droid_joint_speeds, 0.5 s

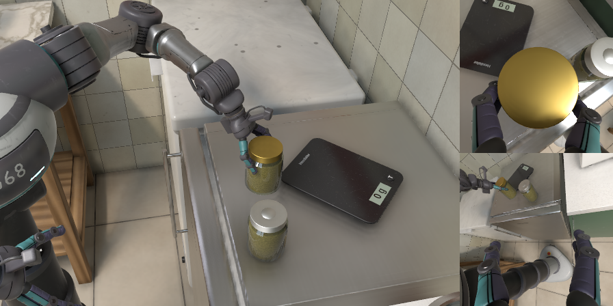R joints 143 49 39 144 103 14 -56, 246 -47 254, 20 71 -67, 73 -56 -38, 83, tips 0 -50 96, 8 49 97, -8 49 97. L joints 122 115 46 126 55 57 -59, 267 381 116, 54 7 -84, 15 -99 1, 62, tips 0 38 96, 8 -37 97, -8 -35 97. Torso joints 413. Camera 584 -201 738, -41 61 -68, 83 56 0

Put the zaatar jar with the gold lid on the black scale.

[0.00, 0.00, 0.00, 0.00, 0.00, 0.00, 0.00, 0.00, 0.000, 0.000, 0.000, 0.000, 0.000, 0.000, 0.000, 0.000, 0.000, 0.22, -0.57, -0.29, -0.70, 0.04, -0.13, 0.61, 0.43, 0.000, 0.000, 0.000, 0.000, 0.000, 0.000, 0.000, 0.000, 0.000, 0.000]
